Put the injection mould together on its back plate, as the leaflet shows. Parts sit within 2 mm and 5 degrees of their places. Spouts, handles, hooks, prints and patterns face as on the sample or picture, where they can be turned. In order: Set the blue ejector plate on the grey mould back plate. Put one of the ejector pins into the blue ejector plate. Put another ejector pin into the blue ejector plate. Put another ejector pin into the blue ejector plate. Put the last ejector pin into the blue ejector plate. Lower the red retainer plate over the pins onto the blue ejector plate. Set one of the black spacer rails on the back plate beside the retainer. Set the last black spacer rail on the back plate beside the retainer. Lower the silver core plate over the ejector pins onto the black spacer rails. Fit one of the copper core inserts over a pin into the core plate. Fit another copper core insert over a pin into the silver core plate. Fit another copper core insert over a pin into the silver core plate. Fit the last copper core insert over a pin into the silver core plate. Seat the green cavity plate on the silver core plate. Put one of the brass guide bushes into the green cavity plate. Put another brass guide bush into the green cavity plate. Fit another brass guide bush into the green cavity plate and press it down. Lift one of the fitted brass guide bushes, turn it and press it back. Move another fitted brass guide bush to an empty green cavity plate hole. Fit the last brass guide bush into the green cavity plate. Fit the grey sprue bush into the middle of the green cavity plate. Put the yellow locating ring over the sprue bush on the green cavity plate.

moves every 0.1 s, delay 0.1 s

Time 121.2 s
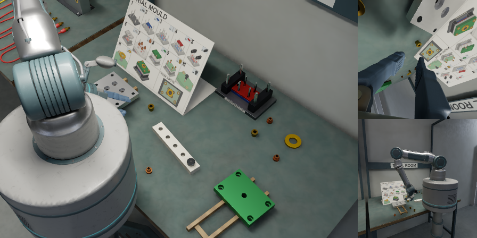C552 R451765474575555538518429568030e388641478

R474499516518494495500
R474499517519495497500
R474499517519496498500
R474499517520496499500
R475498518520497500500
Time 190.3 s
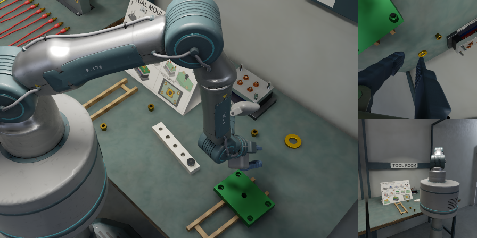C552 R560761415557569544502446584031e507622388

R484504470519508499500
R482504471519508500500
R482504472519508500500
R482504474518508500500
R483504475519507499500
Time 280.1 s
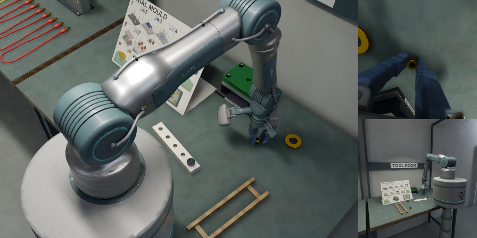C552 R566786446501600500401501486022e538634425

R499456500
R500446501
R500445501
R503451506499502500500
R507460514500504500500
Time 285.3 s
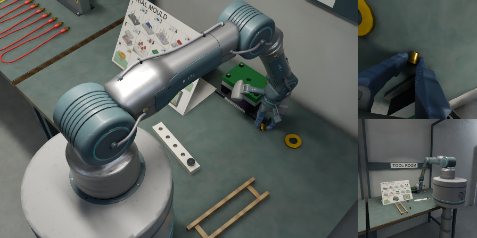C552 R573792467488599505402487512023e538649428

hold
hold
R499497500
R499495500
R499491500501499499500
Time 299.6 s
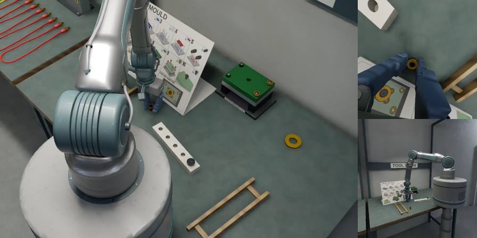C552 R472790486500600499410501543022e469633462

R500493499
R500495499
R500497499
hold
hold
R505496496
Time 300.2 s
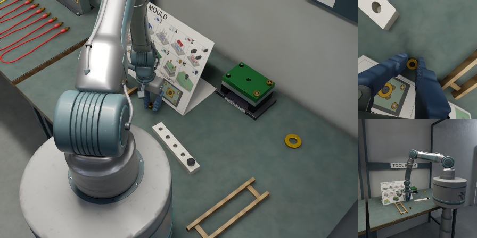C552 R472788486500600499410501543022e469632462

R512493493
R525487489501501500500
R535483485
R541480482
R542480481
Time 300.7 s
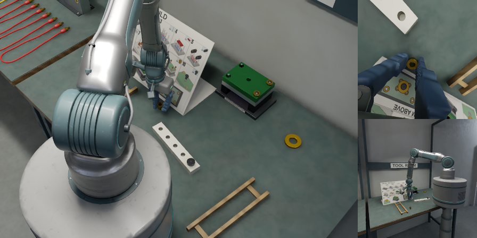C552 R485782481500600500410500544022e479625458

R543479481
R544479481499501500500
R544480480
R544480481
R544480482
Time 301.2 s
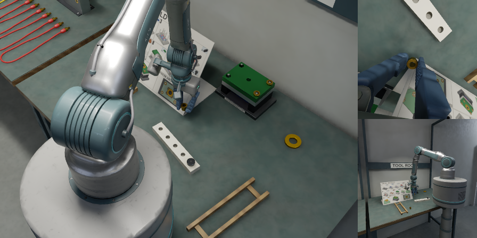C552 R509772471500600500410500544022e497616449

R544480483
R545481484
R546481485
R547481487500501499500
R547482489
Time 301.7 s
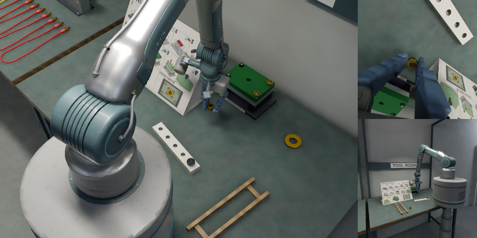C552 R530764464500600500410500545022e511609438

R547484493500501500500
R548484498
R548486504500501500500
R547488510
R543491519
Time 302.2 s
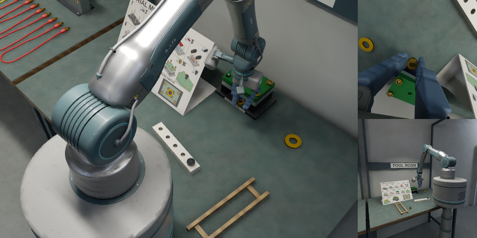C552 R556756466499600500411499546022e521610430

R539493527500501499500
R531497535
R523500541
R514503546
R506505549501501500500
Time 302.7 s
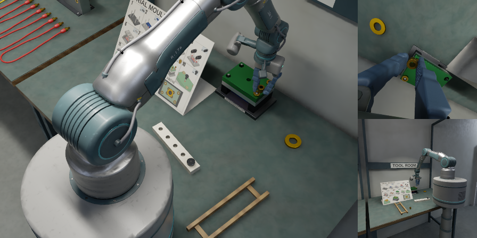C552 R569757486499600499412500547022e524623435

R498506549
R492506548
R486506546
R483506544
R481505538
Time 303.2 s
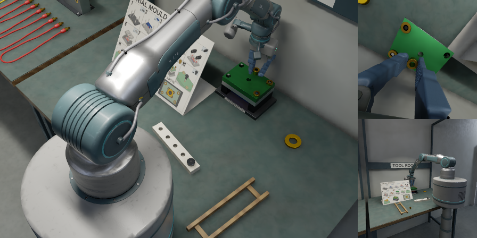C552 R564760510499600499412500548022e519641445

R482504531501501500500
R483503523
R486502517
R490500511
R494499506
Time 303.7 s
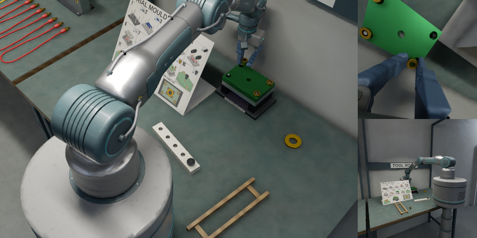C552 R557762520499600499413499548022e513651449

R497499502
hold
hold
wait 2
R499498497
R499498496
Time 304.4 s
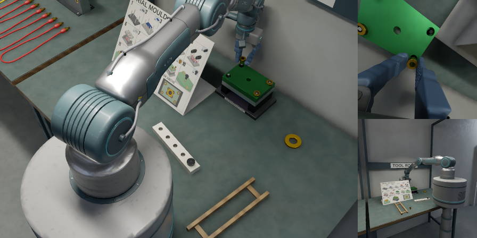C552 R557763521499600500413499548022e513652450

hold
hold
hold
R499499498
R499500499
R499501499500499499500
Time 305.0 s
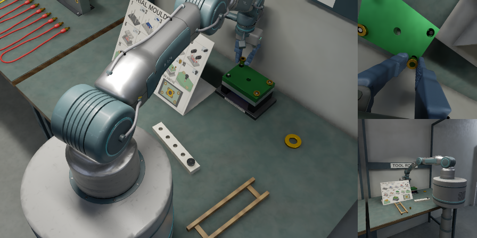C552 R557763520499600500413499548022e513651450

R499503499
R499504499
R499505499
R500504498501500500500
R500503498
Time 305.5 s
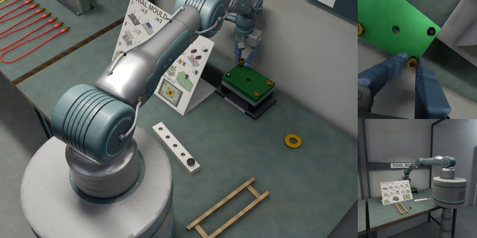C552 R557765521500600499412500548022e513654450

R500502498
R499502498
hold
R499499498
hold
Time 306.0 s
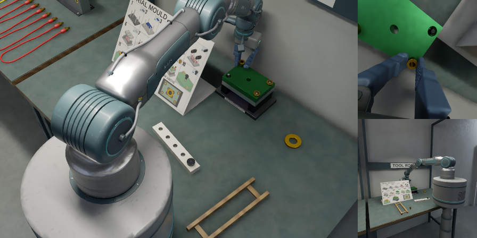C552 R557767521500600500412500548022e513655450

hold
R499499498500500500510
R499499498500500500505
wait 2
R500498497
hold
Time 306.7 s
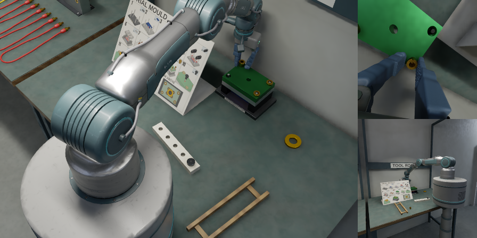C552 R557767521500600500412500548027e513656450

hold
hold
R500494498
R499488498
R499482498
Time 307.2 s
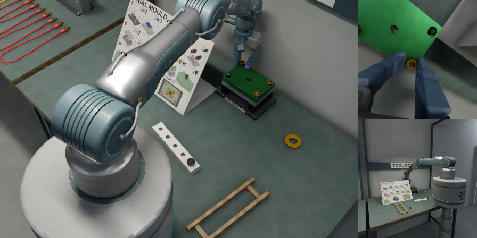C552 R557766521500600500412500548027e513654450

R500480497
R506485494
R511493492
R510501492
R505505495
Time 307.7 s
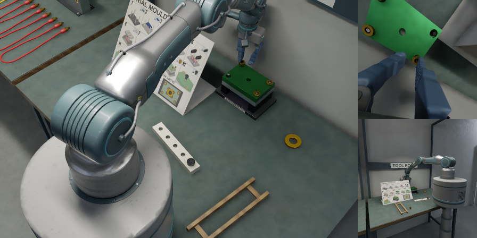C552 R560761519500600500412500548027e514650449

R500507497
R499508498500500499500
R499506498
R499506498
R499506498
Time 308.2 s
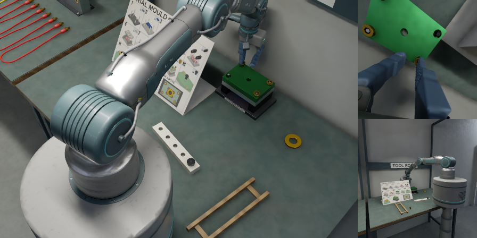C552 R560763519501600500412501548027e514652449

hold
hold
R499507497
R499509497
R499512497
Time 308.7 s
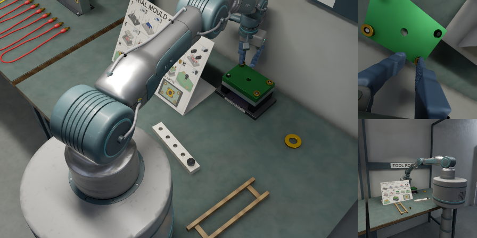C552 R560763519500600500412500547027e514653449

R499515497
R499518498499500500500
R499519498
R499517498
R499516497
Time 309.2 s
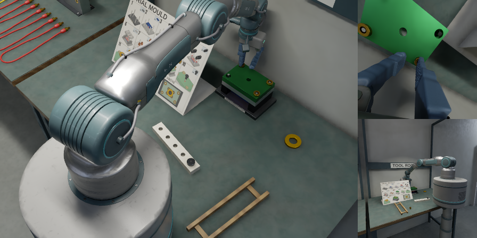C552 R560765519500600500412500547027e514658449

hold
hold
R499518497
R499520497
R499522497
R499523498
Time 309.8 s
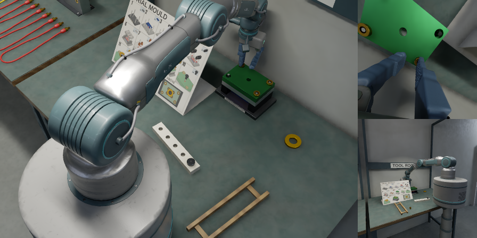C552 R560765519500600500412500547027e514659449

hold
hold
R499519497
R499514497
R499503497
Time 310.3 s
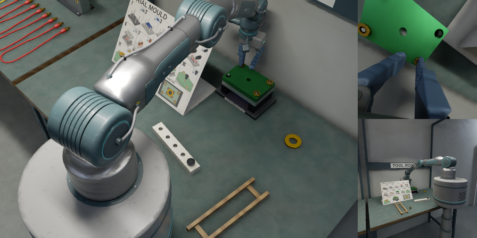C552 R560765519500600500412500547027e514659449

R499490498
R499471498
R497452497501500500503
R492446492501501500500
R487456486501502501500
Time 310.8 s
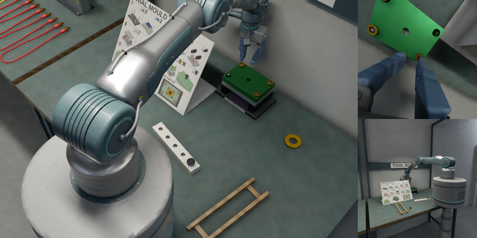C552 R560754519500600500412500547027e514640448

R480474478502503503500
R475490469503505506500
R476506457504508508500
R485514450505511509500
R504519449506511509500
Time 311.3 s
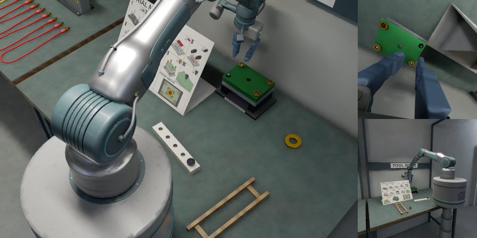C552 R550747505493600506417491555030e514618440

R523519455507511509500
R535518465506509508500
R537516475504507506500
R530514485503505504500
R519513491502503502500
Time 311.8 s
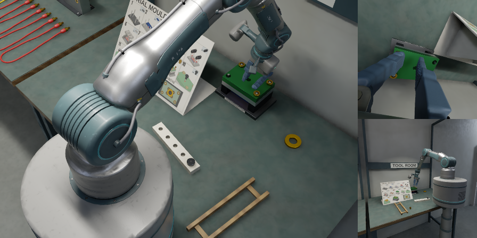C552 R564757486481597518430474566030e529623430

R508513495
R502511498
R499508500
R499504500
hold
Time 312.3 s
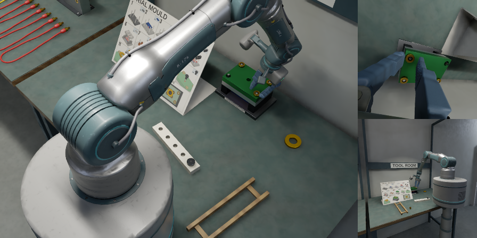C552 R566762486481596519431473567030e532628430

hold
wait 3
R499499500
R499499501
hold
hold
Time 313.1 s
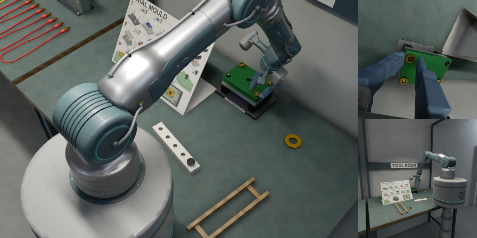C552 R566762486481596519431473567030e532629430

R498499499
hold
R499499499
R500500499
R500502499
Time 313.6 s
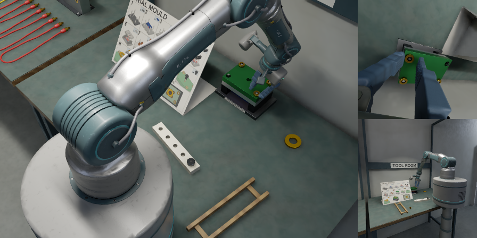C552 R566762486481596519431473567030e532629430

R499505498
R499507498
R500507498
R500506498
R500505498
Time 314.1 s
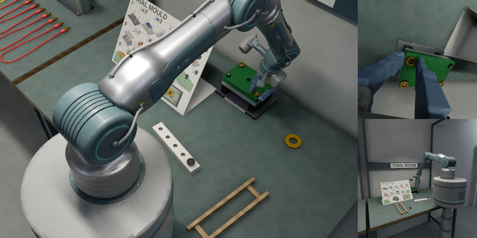C552 R566766485480596519431473567030e532632430

R499503499
hold
hold
R499499499500500500487
hold
hold
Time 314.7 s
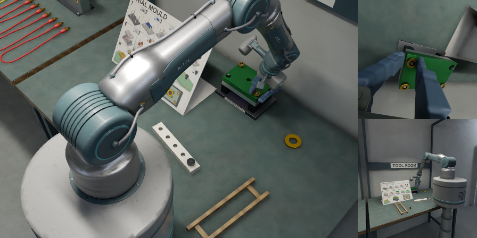C552 R566767485480596519431473567029e533633431

hold
R499499500
R499499500500500500493
hold
hold
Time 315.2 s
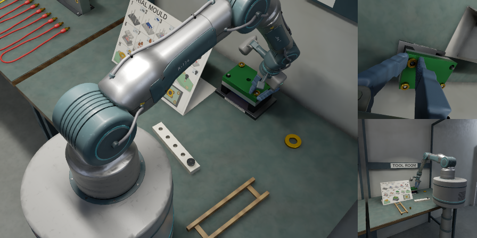C552 R566767485481596518431473567022e532633431

R499498500501500500504
R499497500
R499494500
R499492499
R499493499500500500500
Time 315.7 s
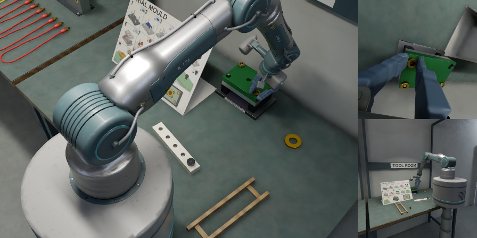C552 R566766485481596519431473567022e532631430

R499495499
hold
hold
hold
R499499499500497500500
R499499499500493500500
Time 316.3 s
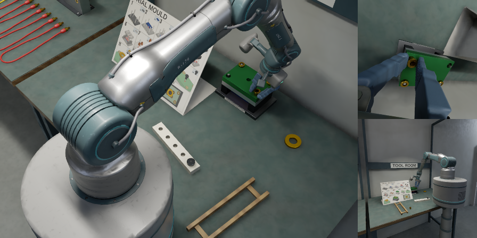C552 R566765485480596519431473567022e532631430

R498498498500488500500
R498498498500485500500
R498499497500483500500
R498499497500482500500
R498498497500482500500
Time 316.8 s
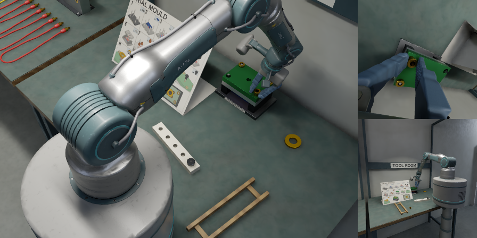C552 R566765484476596513415473546022e533634431

R498498498500484500500
R498499498500488500500
R499499499500491500500
R499498498500493500500
R499498498500494500500
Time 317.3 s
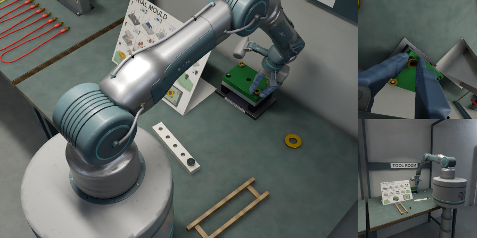C552 R566765484473596508408472528022e532636432

R499498499500495500500
R499499499500494500500
R499499498500490500500
R499499497500485500500
R499498497500483500500
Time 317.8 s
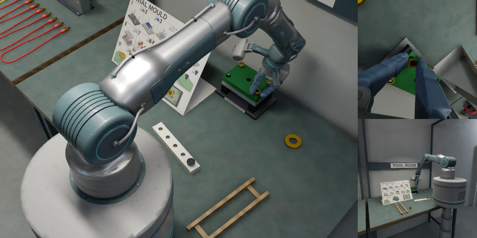C552 R566765483472596504405472515022e532638432

R499499497500483500500
R499498497500483500500
R499498497500483500500
R499498498500487500500
R499499498500492500500
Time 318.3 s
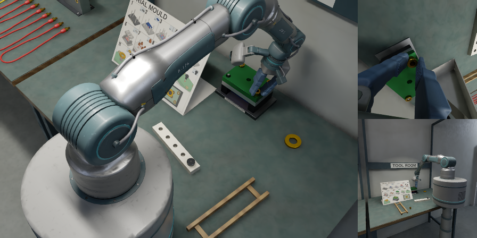C552 R566764482472596495405472485022e531641434

R499499498500494500500
R499499498500494500500
R499499498500494500500
R499498498500494499500
R500498498500490499500
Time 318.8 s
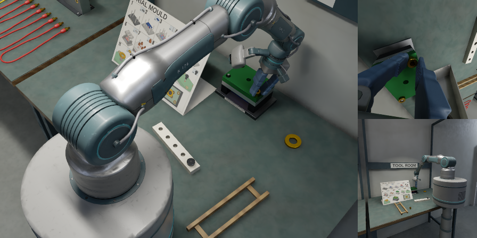C552 R566765482473596492407472475022e531642435

R500498498500486500500
R499499498500488500500
R500499498500492500500
R499498498500494500500
R500498498500494500500
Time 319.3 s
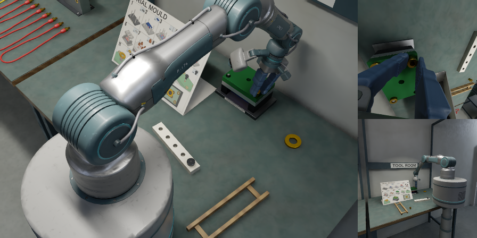C552 R566765481475596488413472460022e530643436

R499498498500494500500
R500498498500494500500
R500499498500490500500
R500499498500486500500
R500499497500483500500
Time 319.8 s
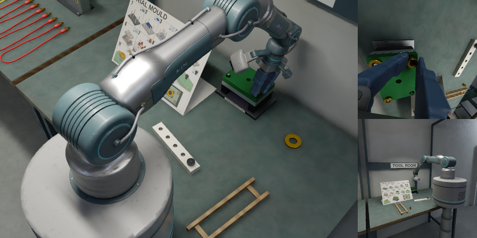C552 R567765481476596484420472448022e529644437

R500498497500483500500
R500498498500487500500
R500499498500491500500
R500499498500494500500
R500499498500494500500
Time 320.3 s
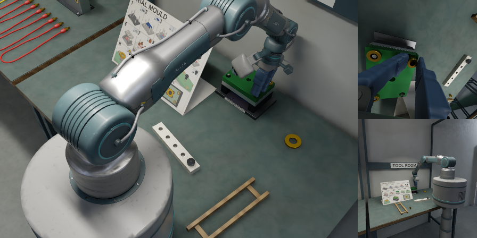C552 R567765480480596479434471431022e528645438

R499498499500495499500
R499498499500494499500
R500498498501490500500
R501499498501485500500
R501499498500483500500
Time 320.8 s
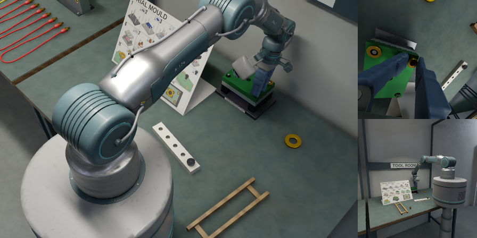C552 R568765480484596477446472420022e527644439

R499498499500502500500
hold
hold
hold
hold
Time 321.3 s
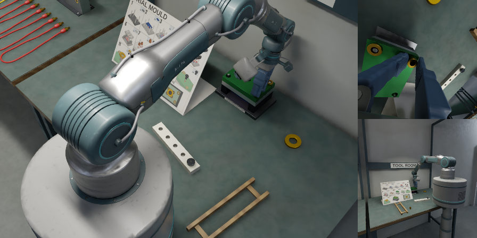C552 R568765480484596477445472421022e527644438

R499499499
R499500499
R499501499
hold
hold
R499499498
